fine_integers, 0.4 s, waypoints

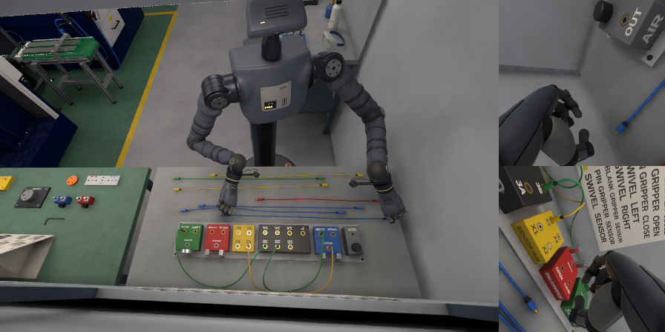R 410 -320 120, 10 -57 -82, 98 -9 18, 10, tips 18 29 107, 18 65 108, 7 43 74, -10 41 66, -21 39 59. L 609 359 112, 17 57 -80, -95 30 1, 10, tips 18 -30 106, 17 -65 108, 6 -43 74, -10 -41 66, -21 -39 59. Base. Camera 760 -217 1053, -49 5 -87, 24 97 -8
40995,-31992,11962,19544,16852,-4209,990,1798,2906,10665,1772,6478,10792,657,4314,7379,-991,4051,6567,-2119,3914,5928,60923,35911,11151,-15181,20863,5173,974,1755,-2963,10638,1749,-6531,10824,631,-4341,7399,-967,-4071,6611,-2105,-3900,5935,0,0,0

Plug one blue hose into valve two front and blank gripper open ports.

40343,-34173,5324,16283,18906,-6445,963,1793,2905,10664,1729,6535,10788,655,4359,7295,-1000,4069,6502,-2123,3959,5911,61923,39392,5439,-13964,18976,6636,972,1756,-2899,10669,1724,-6518,10821,629,-4374,7390,-971,-4072,6578,-2138,-3964,5861,15,-1,0
